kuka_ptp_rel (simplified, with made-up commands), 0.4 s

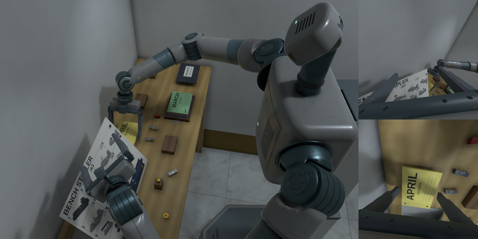R joints 55 49 -71 79 -93 65 -57, 644 -329 43, 6 34 -94, -98 17 0, 122. L joints 38 30 -28 120 -113 58 18, 634 31 386, 46 -84 -30, -72 -55 43, 128. Torso joints 827. Base. Camera 369 611 1203, 2 -66 -75, -100 -2 -1

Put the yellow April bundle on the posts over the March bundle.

R: PTP_REL {A1 0.02, A2 -0.11, A3 0.02, A4 -0.16, A5 0.12, A6 0.07, A7 -0.11}
R: GRIP(100.0)
